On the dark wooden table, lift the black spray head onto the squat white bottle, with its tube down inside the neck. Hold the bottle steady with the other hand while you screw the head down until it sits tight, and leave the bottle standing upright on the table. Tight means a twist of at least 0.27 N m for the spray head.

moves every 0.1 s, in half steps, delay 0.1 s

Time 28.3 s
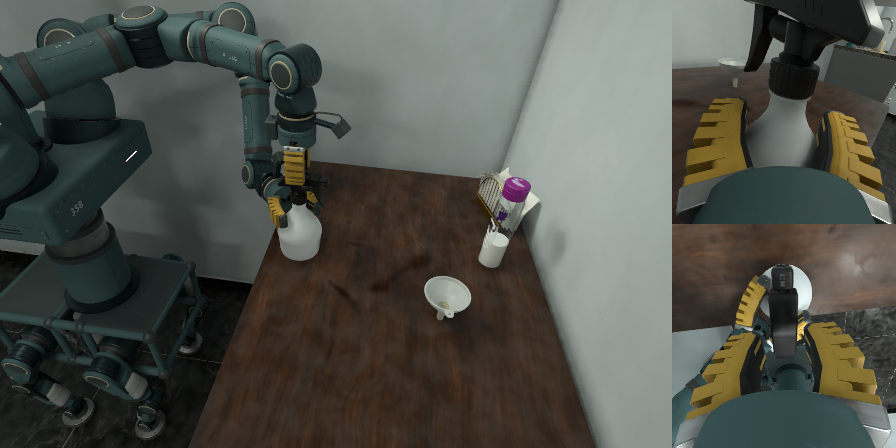C539 R485610419501600500503500400037e411563459 L485638418555495417417500445059e444571505

R503500500500390500500e497484497
R501502499500388500500
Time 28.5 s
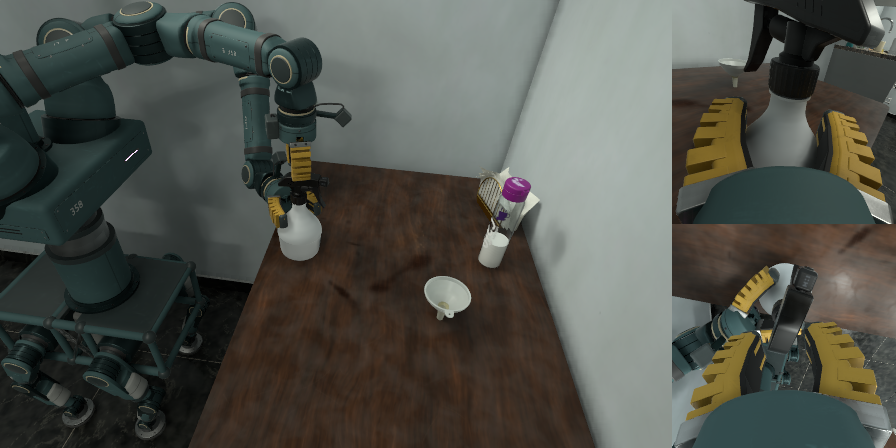C539 R485609419500600500542500409037e411561458 L485638418555495417417500445059e444571505

R501500499500388500500e497486497
R503500500500388500500
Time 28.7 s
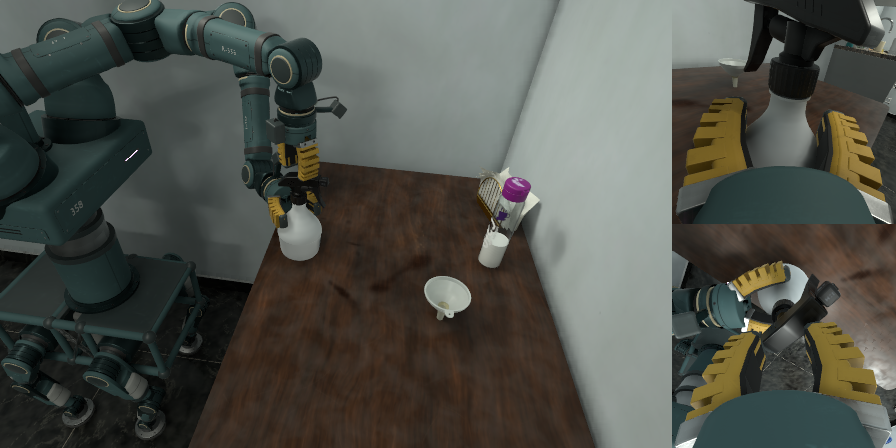C539 R485609419500600500575500434037e411559458 L485638418555495417417500445059e444571505

R503502500500384500500e500490497
R503502500500386500500
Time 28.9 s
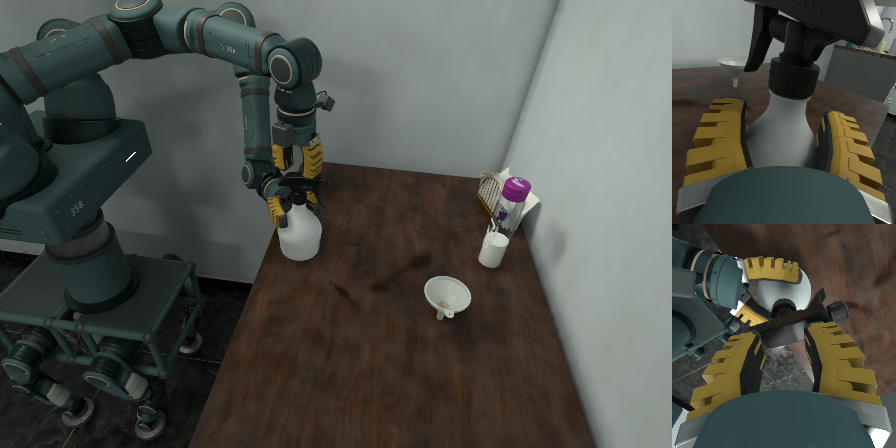C539 R485609419500600501596500471037e411558458 L485638418555495417417500445059e444571505

R501504499500386500500e498484496
R501502499500388500500
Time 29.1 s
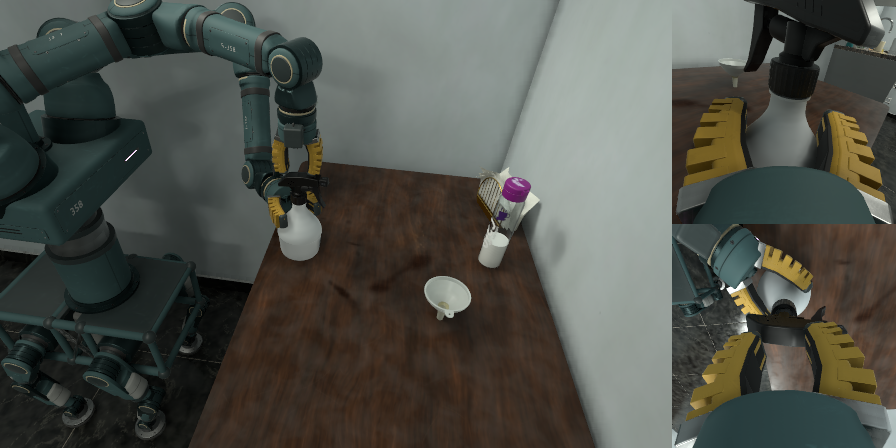C539 R485609419500600501599500514037e411556457 L485638418555495417417500445059e444571505

R503502500499388499500e497482494
R503502500500386500500
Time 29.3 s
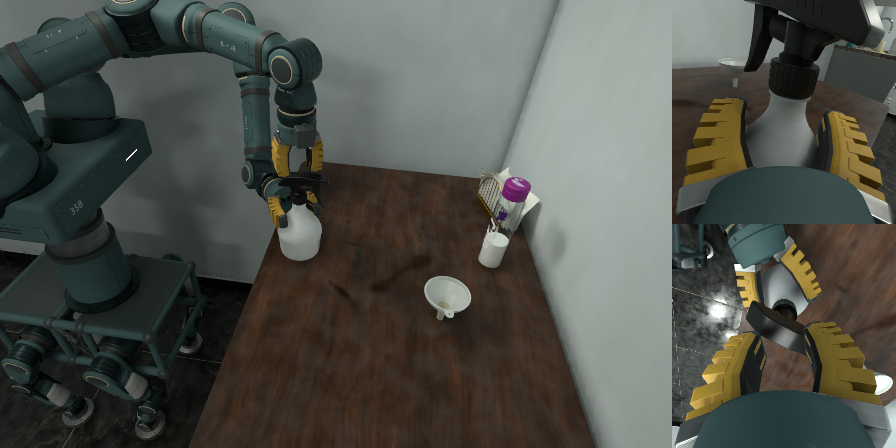C539 R485609419500600500584500554037e410554456 L485638418555495417417500445059e444571505

R503510500499398501500e500490494
R503524497500416500500e501500499
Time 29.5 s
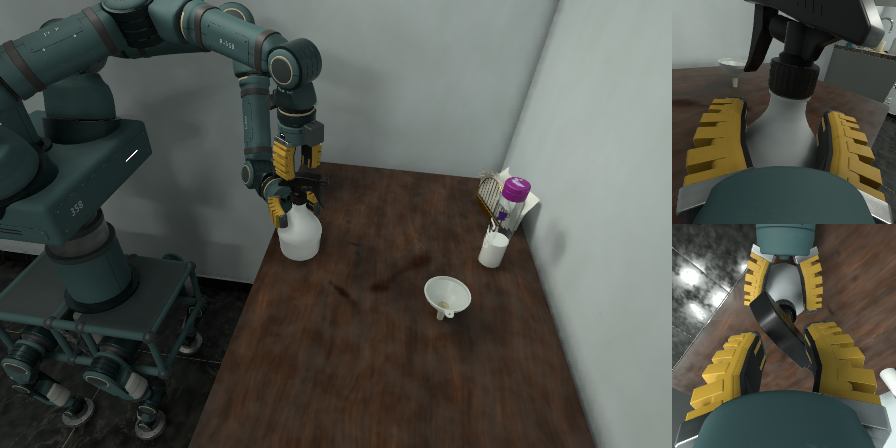C539 R485610419500600500555500584037e410552456 L485638418555495417417500445059e444571505

R501534499500446500500
R501532499500476500500
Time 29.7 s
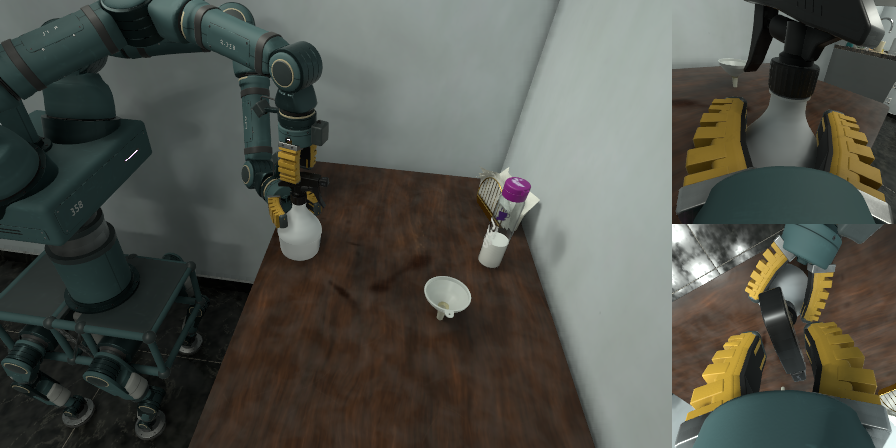C539 R485613418500600500530500595037e411553455 L485638418555495417417500445059e444571505

R501524501500494500463
hold
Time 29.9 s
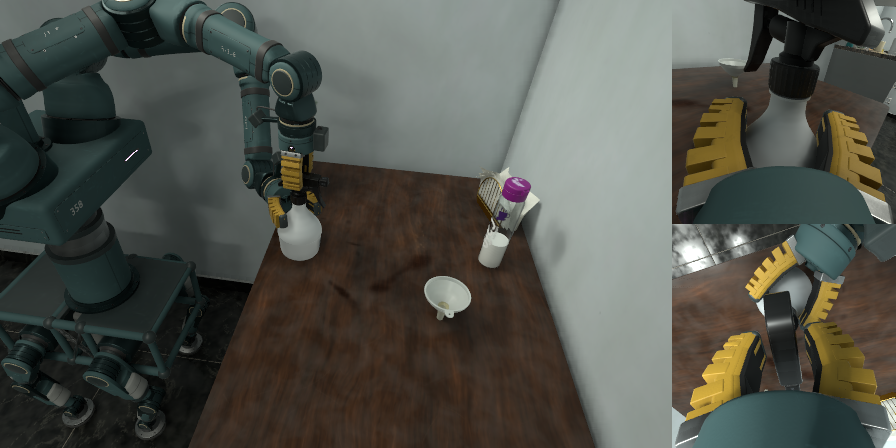C539 R485616418500600500524500597037e411554456 L485638418555495417417500445059e444571505

hold
hold
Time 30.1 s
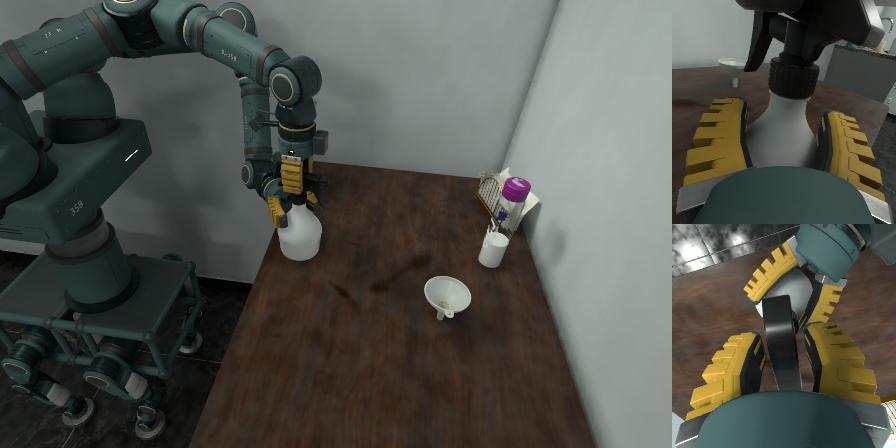C539 R485617419500600500524500597037e411554456 L485638418555495417417500445059e444571505

hold
R503502500
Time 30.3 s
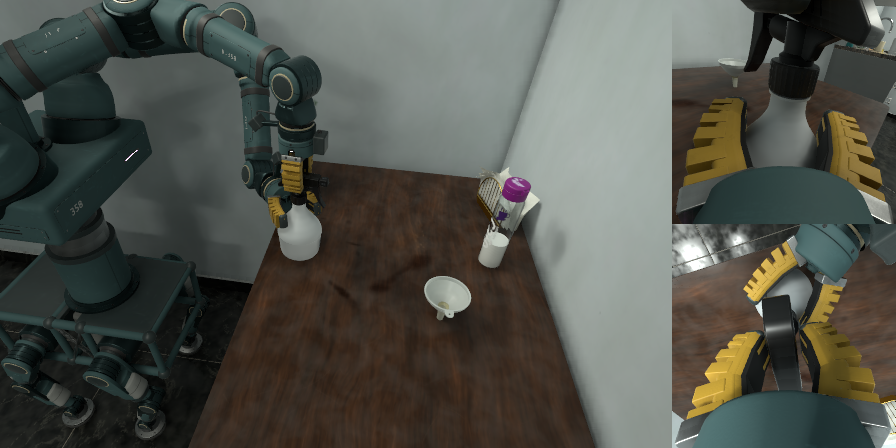C539 R485616419500600500524500597021e411554456 L485638418555495417417500445059e444571505

hold
hold
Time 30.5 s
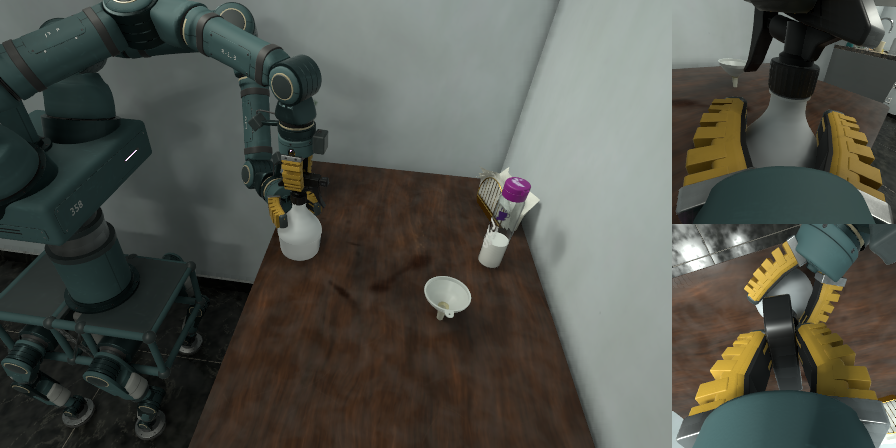C539 R485616419500600500524500597020e411554456 L485638418555495417417500445059e444571505

R503506500500520500500
R503506500500558500500e499514507
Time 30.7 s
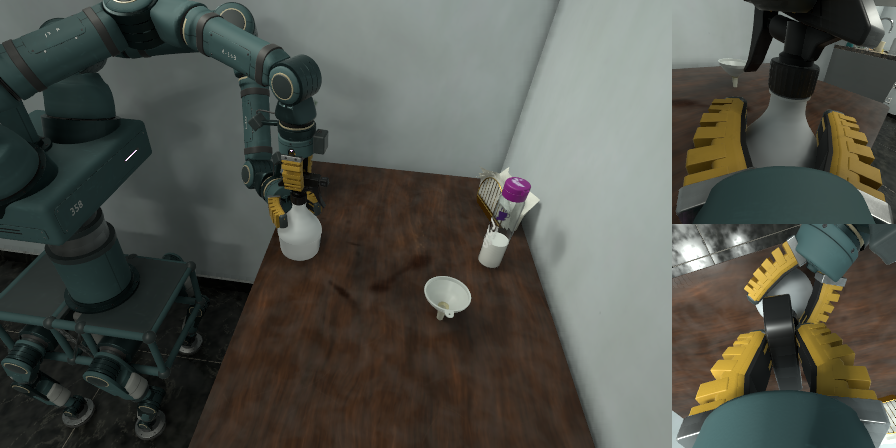C539 R485616419500600500526500597020e411554456 L485638418555495417417500445059e444572505

R503506500500584500500
R503506500500592500500e502520507
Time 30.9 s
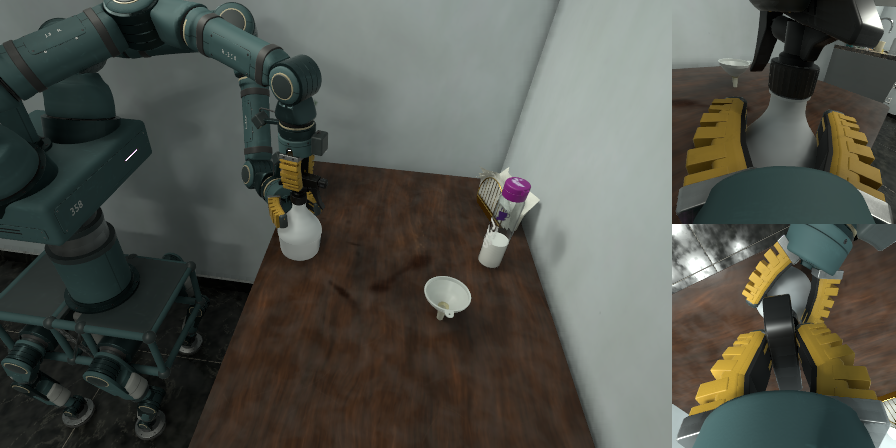C539 R485616419500600500550500587020e411555456 L485638418555495417417500445059e444572505

R503506500500594500500
R503506500500594500500e502520507
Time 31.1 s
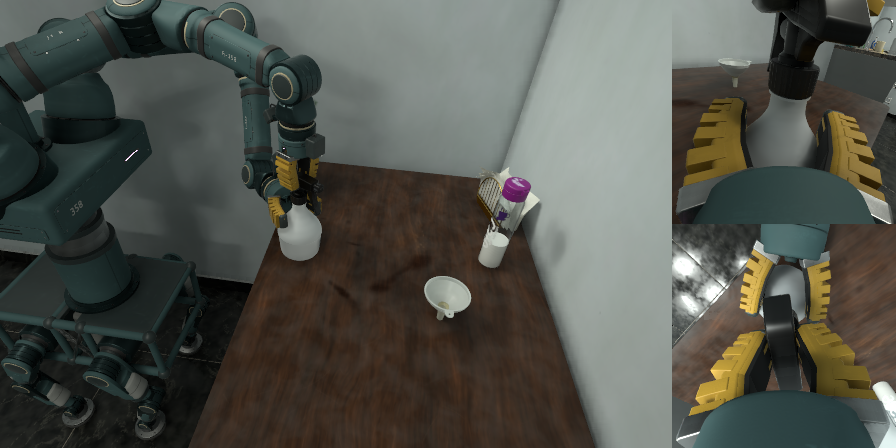C539 R485616419500600500576500564020e411557457 L485638418555495417417500445059e444572505

R503506500500594500500
R503506500500594500500e500516506
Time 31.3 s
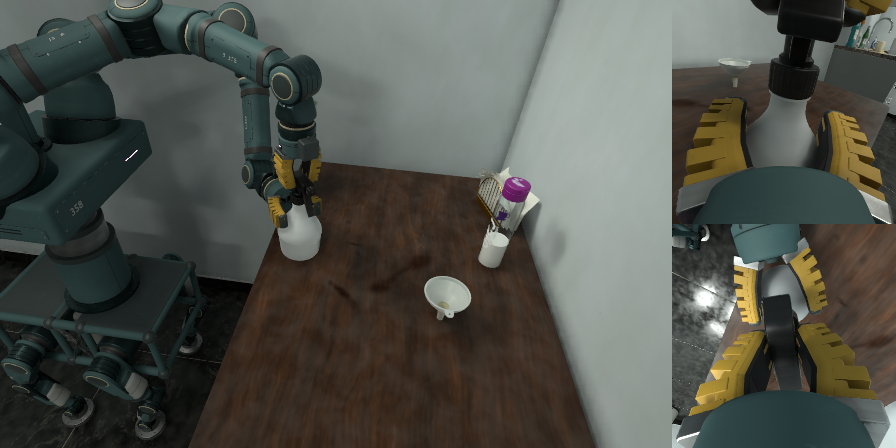C539 R485616419500600500594500535020e411559458 L485638418555495417417500445059e444571505

R503506500501596501500e502520504
R503506500501596501500
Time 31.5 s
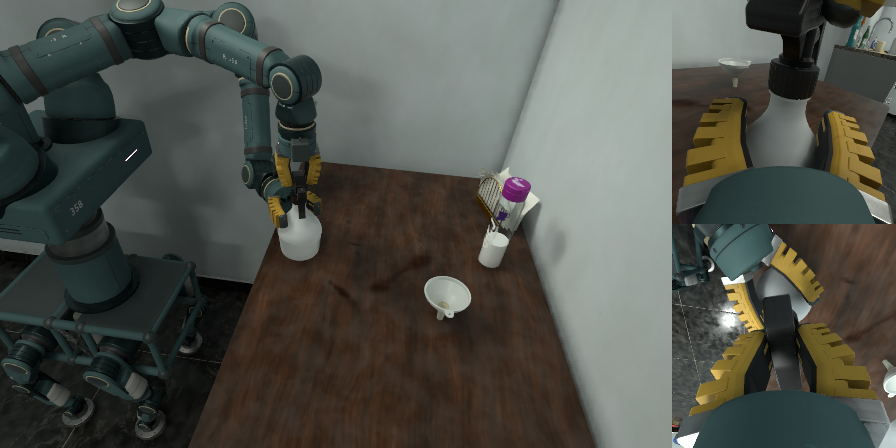C539 R485616419500600500600500500020e411561458 L485638418555495417417500445059e444571505

R503506500500586500500
R501506499500576500500e503514503
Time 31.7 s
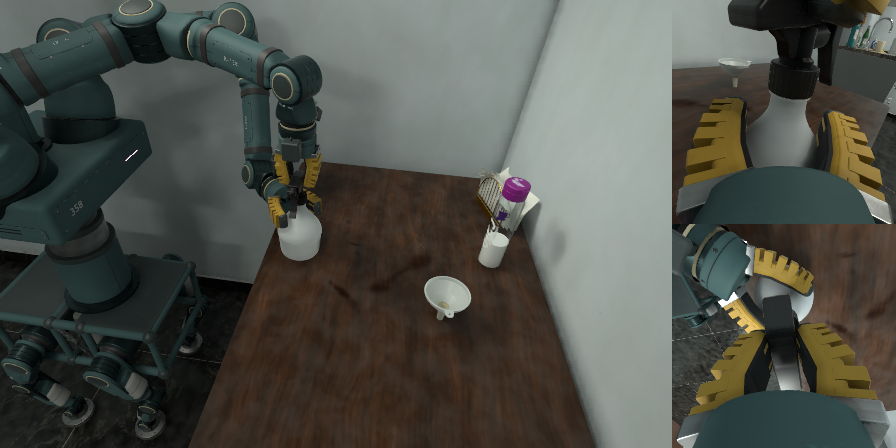C539 R485616419500600500594500467020e411562458 L485638418555495417417500445059e444572505

R501506499500570500500
R503506500501568501500
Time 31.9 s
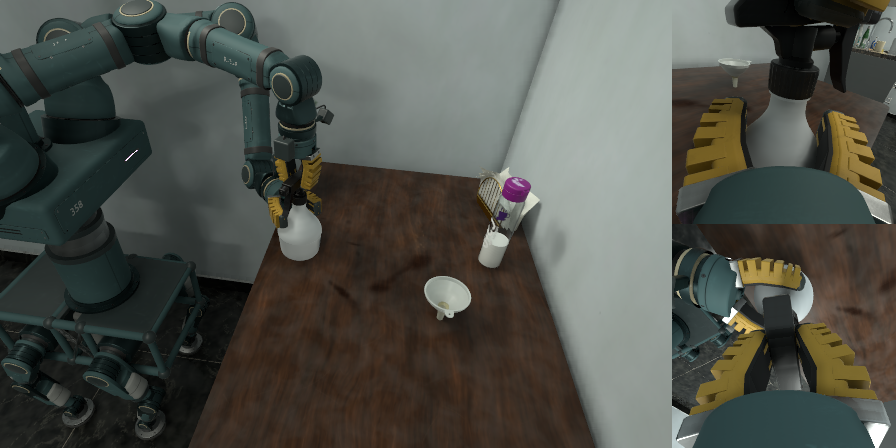C539 R485616419500600500582500443020e411563459 L485638418555495417417500445059e444571505

R501506499501554501500e503512500
R501506499500526500500
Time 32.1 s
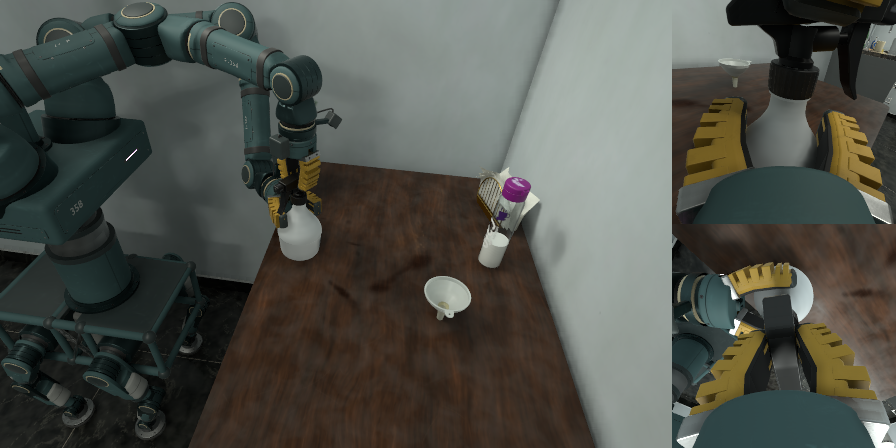C539 R485616419500600500567500425020e412564459 L485638418555495417417500445059e444571505

hold
hold
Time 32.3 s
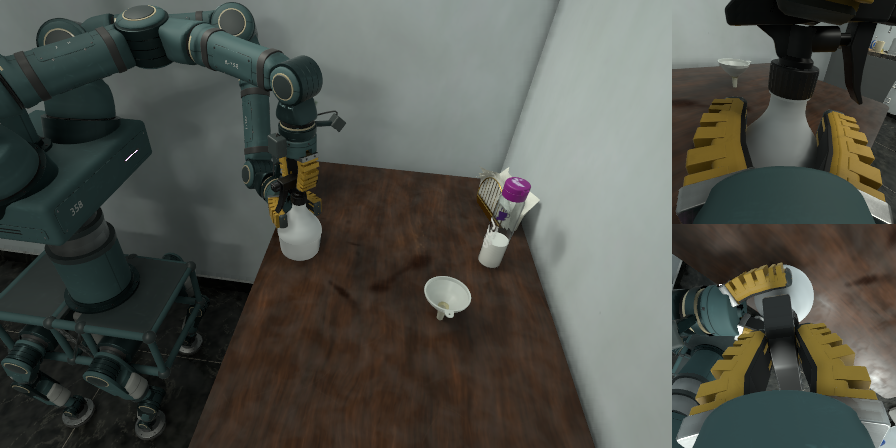C539 R485616419500600499563500422020e411564459 L485638418555495417416500445059e444571505

R503502500500500500500 L503502500500500500500
hold
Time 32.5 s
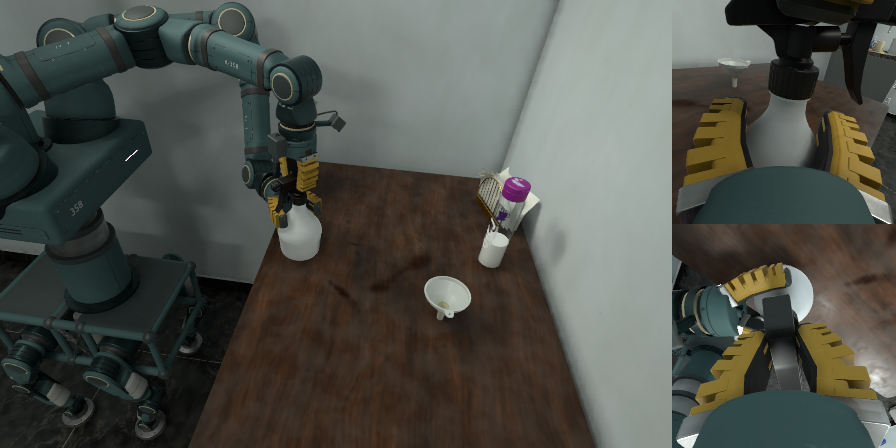C539 R485616419500600499563499422020e411564459 L485638418555495417416500445059e444571505

hold
L500504500500500500490
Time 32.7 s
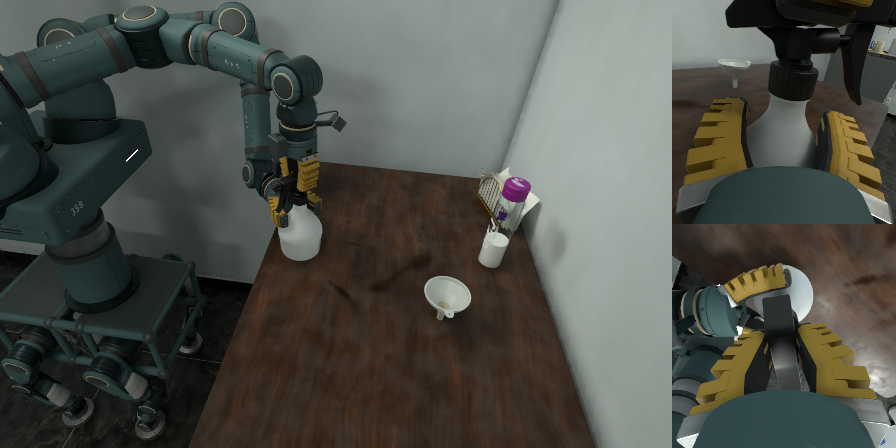C539 R486616418500600499563499422019e411564459 L486638418555495417416500445057e444571505

R500500500 L500500500500500500490
L500500500500500500490
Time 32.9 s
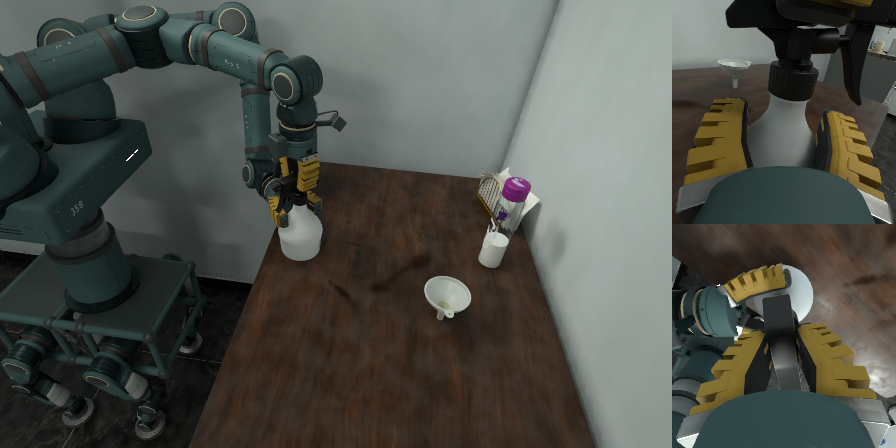C539 R486616418500600499563499422019e411564459 L486638418555495417416501445057e444571505

hold
L501504499500500500504
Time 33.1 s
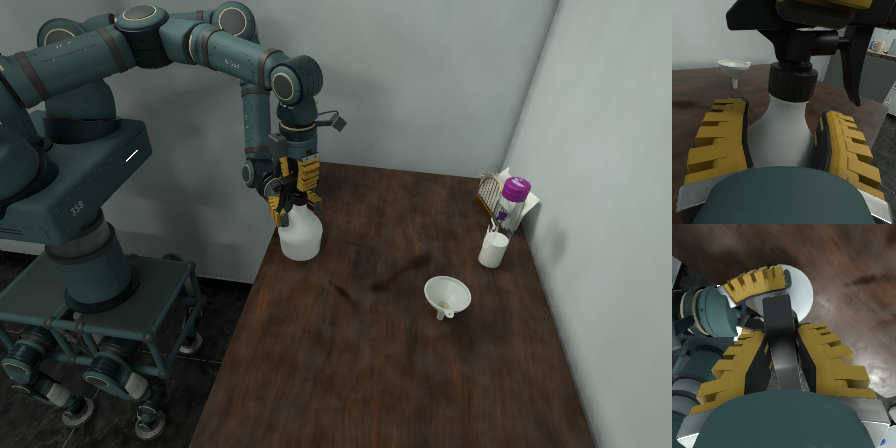C539 R486616418500600499563499422019e411564459 L486638419555495417416501445055e444571505

R500502500500500500530 L501504499500500500520
hold
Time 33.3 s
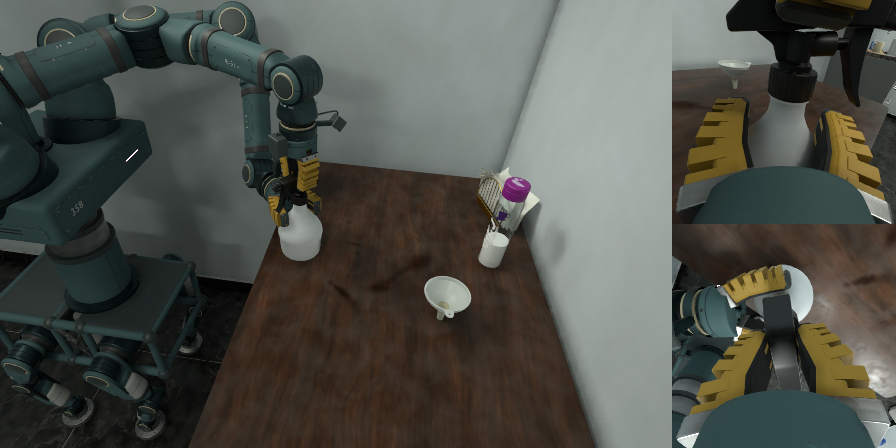C539 R486616418500600499563499422019e411564459 L486638419555494417416501445055e444571505

hold
hold
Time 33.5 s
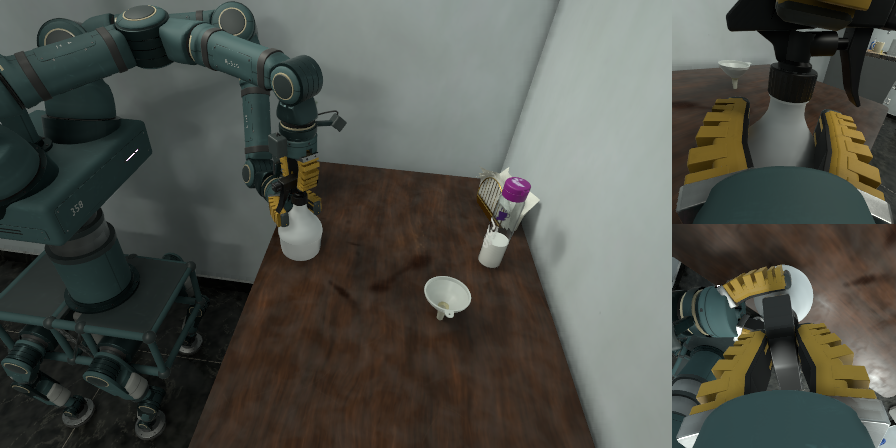C539 R486617418500600499563499422029e411564459 L486638418555495417416501445069e444571505

R500498500500500500516 L500500500500500500512
R500494500 L496504504501500501500
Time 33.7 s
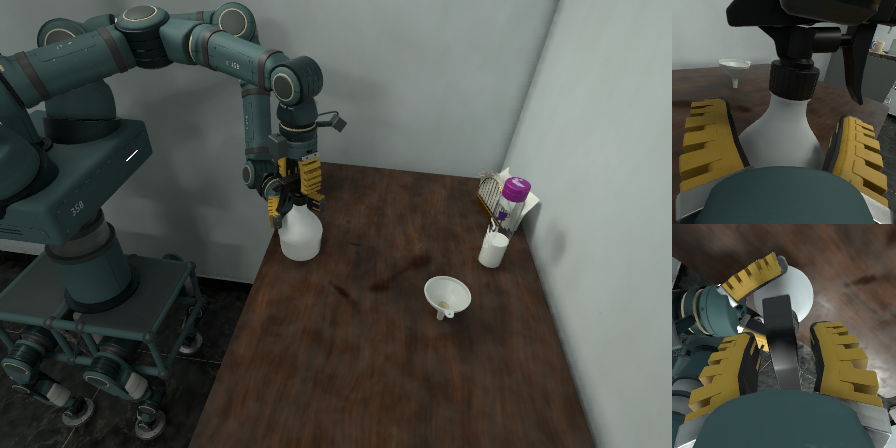C539 R486617418500600499563499422052e411564459 L486638418555495417416501445080e444571505

R500486500500502500505 L493510507
R497472500501504499500 L487508518501500501500
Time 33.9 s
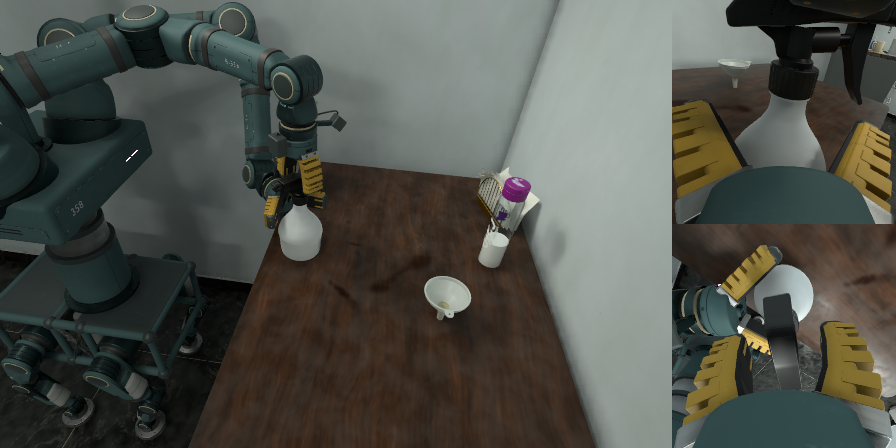C539 R486616418500600499563499422062e411563459 L485639419555495417416500445087e444572505

R494454500 L479500532
R484448499502500491500e479472514 L470494548
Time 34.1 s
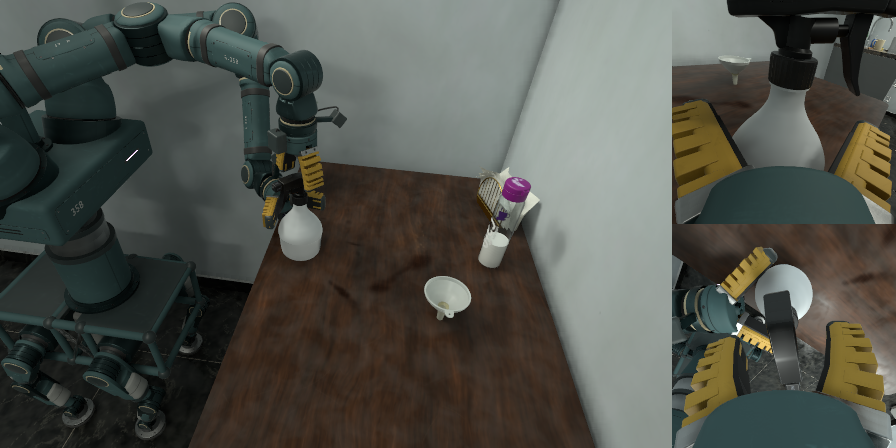C539 R485612418501600500561500421064e410560459 L484640421555496417416500445087e444571508

R470456497502500483504e463474531 L462494560
R459466495502500474500e448474545 L456492566
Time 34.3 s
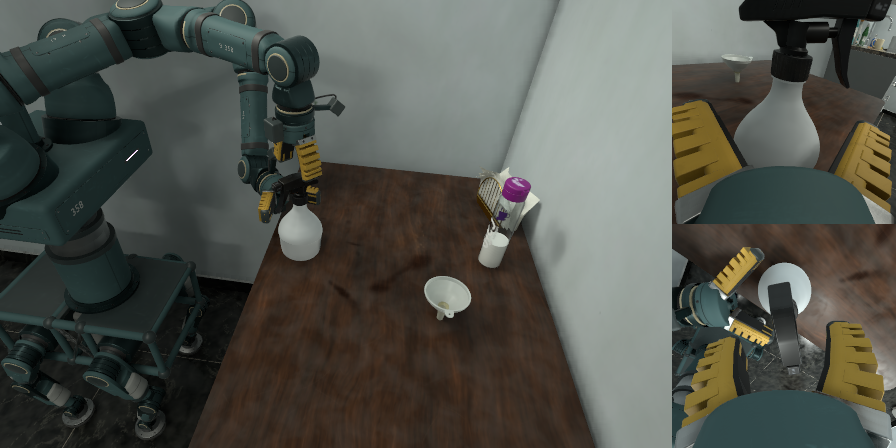C539 R483606418505600501561497421068e407557462 L480639427555496417417500445087e442568513

R453472495502500472500e444476546 L454484569
R450474495503500470500e442476542 L459484560
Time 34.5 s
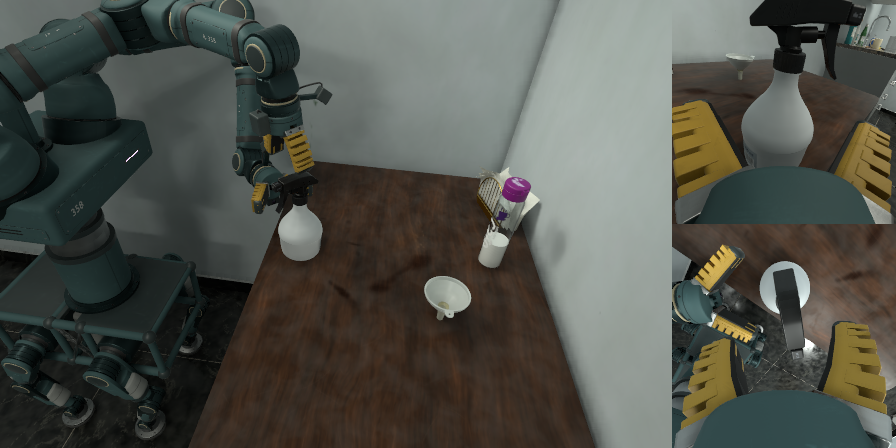C539 R478603418516599502561492421069e400554467 L475638435555496417417500445087e440565518

R450474495504500471500e444480538 L472488542
R459480495502500477500 L485494522
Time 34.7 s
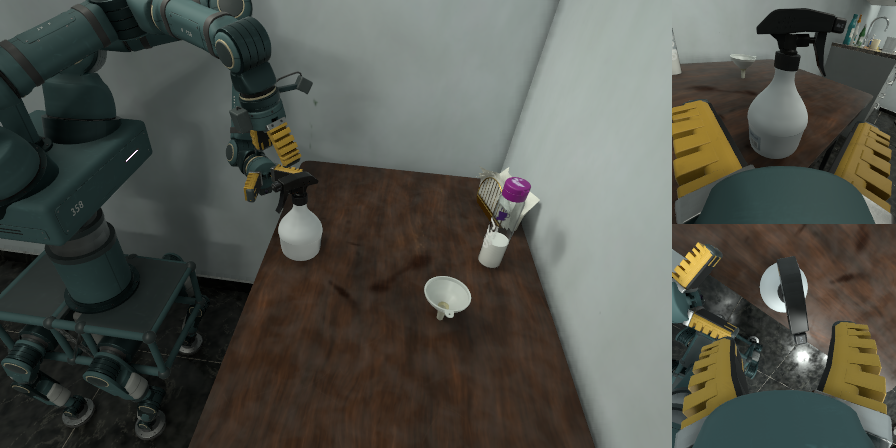C539 R473600417527596503560486421069e394552472 L471636441555496417417500445087e439563522

R470486494502500483500
R484492496501500490500
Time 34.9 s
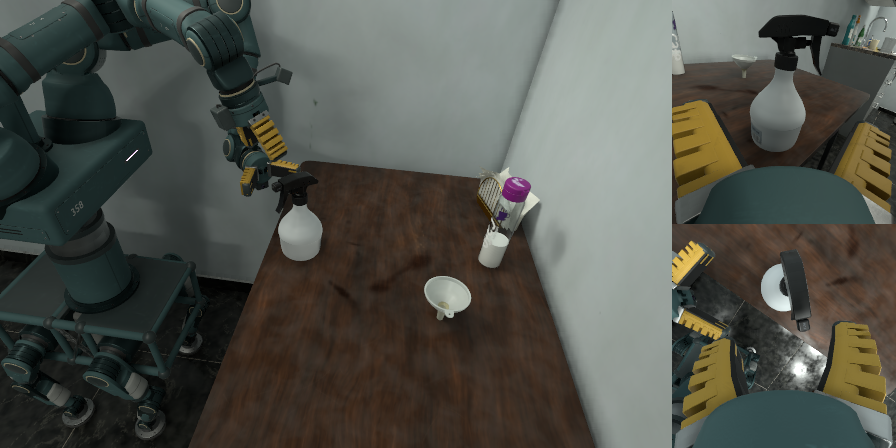C539 R468598417535594504558482421069e390551474 L469635443555496417417500445087e438562523

hold
hold
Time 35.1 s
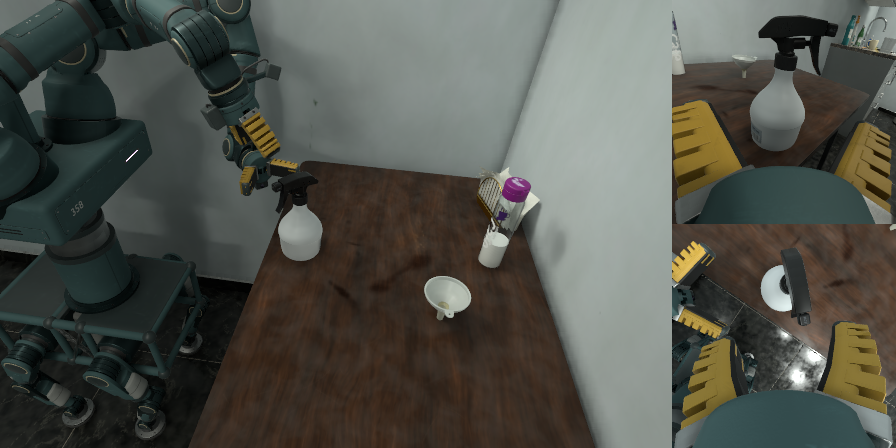C539 R467597416538592504558480421069e389550474 L469635443555496417416500445087e438563523

L501500501
hold
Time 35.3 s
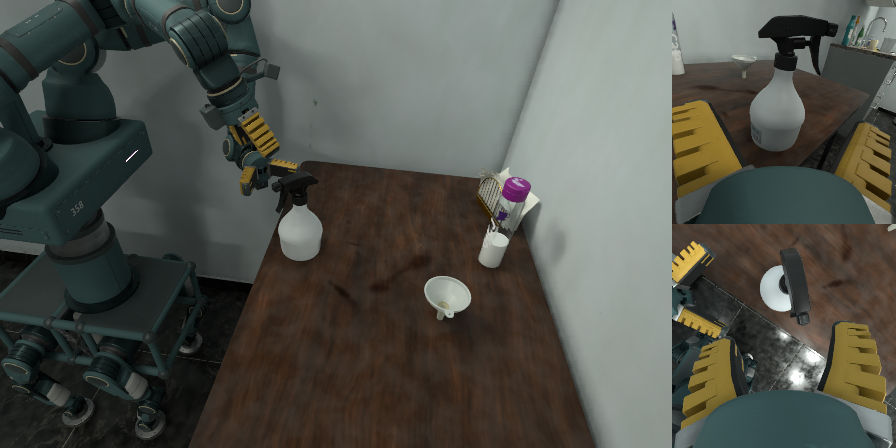C539 R467597416538593504558480421069e389550474 L470635443555496417416500445087e438563523

hold
R500498503
hold
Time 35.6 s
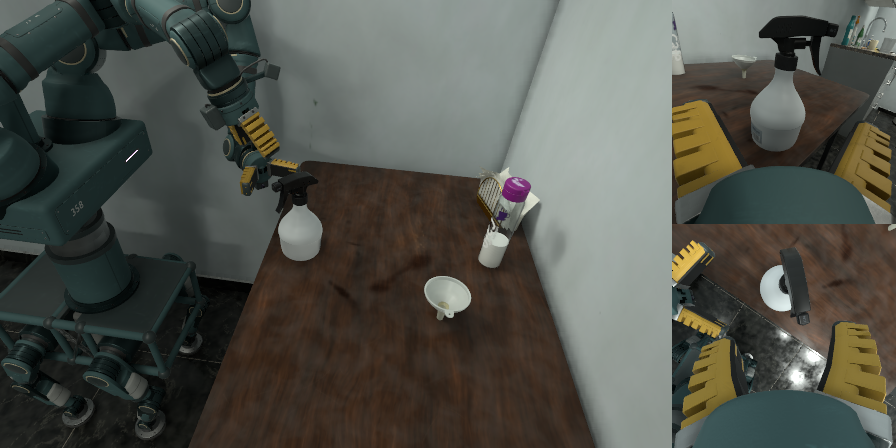C539 R467597416537593504558480421069e389550474 L470635443555496417416500445087e438563523

hold
hold
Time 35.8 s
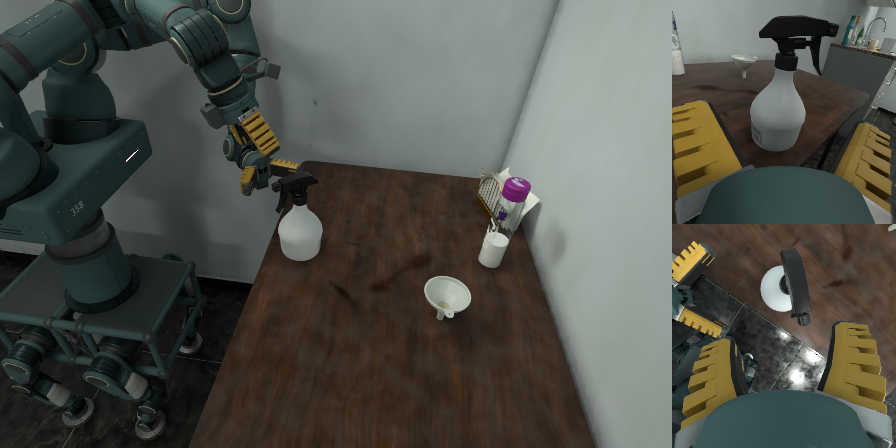C539 R467597417538593504558480421069e389550474 L470635443555496417416500445087e438563523

hold
hold
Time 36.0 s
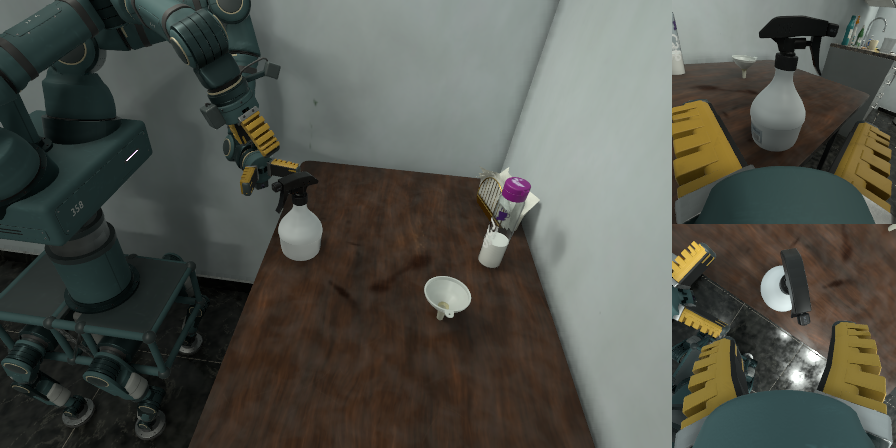C539 R467597417537593504558480421069e389550474 L470635443555496417416500445087e438563523

hold
hold
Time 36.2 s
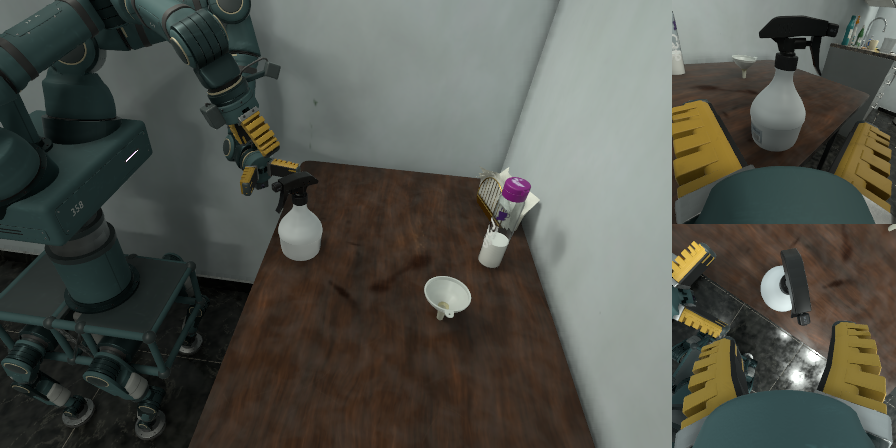C539 R467597417537593504558480421069e389550474 L470635443555496417416500445087e438563523

hold
hold
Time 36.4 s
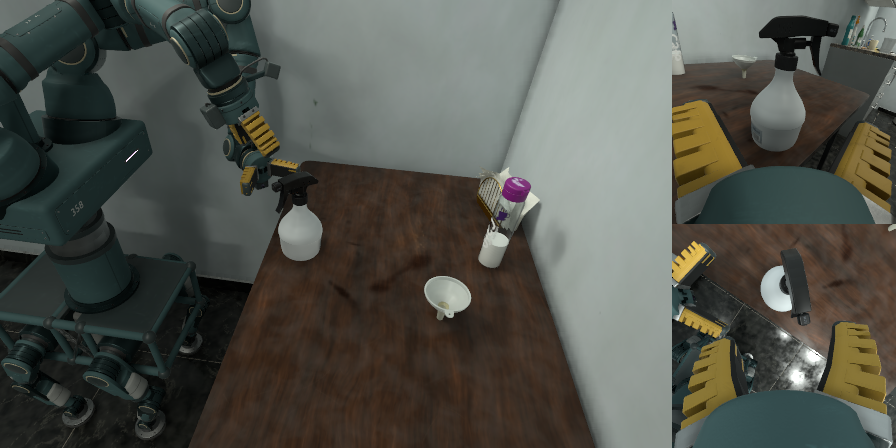C539 R467597417537593504558480421069e389550474 L470635443555496417416500445087e438563523

done
